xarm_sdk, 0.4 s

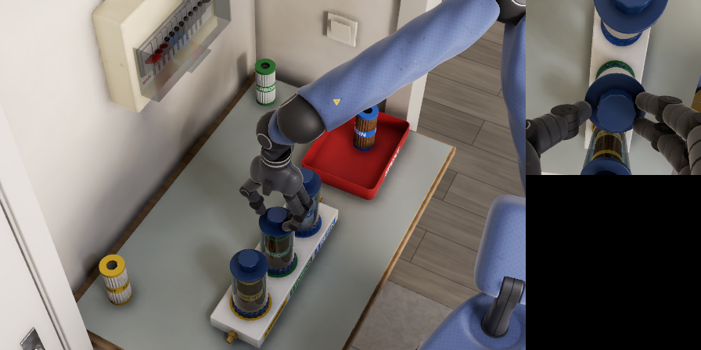R 573 77 1084, 1 0 -100, -85 -52 -1, 47, tips 0 -36 176, 15 34 178, -15 33 178. Camera -287 648 2472, 54 -34 -77, -55 -84 -1
arm.set_servo_cartesian([573.4, 76.7, 1084.3, -179.4, -0.4, -58.7])
arm.set_gripper_position(262)
arm.move_thumb(0.0, -35.8, 176.4)
arm.move_index(15.2, 33.8, 178.1)
arm.move_middle(-15.2, 33.5, 177.8)

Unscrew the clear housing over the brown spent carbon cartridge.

arm.set_servo_cartesian([574.4, 74.8, 1084.3, -179.4, 0.1, -105.0])
arm.set_gripper_position(263)
arm.move_thumb(0.0, -36.1, 176.3)
arm.move_index(15.2, 33.9, 178.0)
arm.move_middle(-15.2, 33.6, 177.7)
